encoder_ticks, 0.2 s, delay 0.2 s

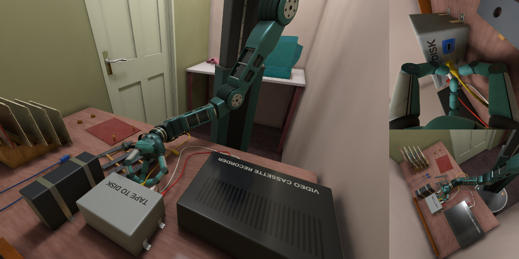R joints 80 23 58 111 -36 99, 345 -540 42, 80 -35 -49, -11 71 -70, 22, tips 0 -19 136, 16 10 136, -17 10 136. Torso joints 651. Base. Camera 716 -497 438, -82 25 -52, 29 96 1
2958,2305,2704,3314,1634,3175,22,0,-19,136,16,10,136,-17,10,136,651,0,0,2048

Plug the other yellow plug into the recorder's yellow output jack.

2994,2262,2810,3217,1619,3292,23,0,-20,136,17,10,136,-17,10,136,651,0,0,2048
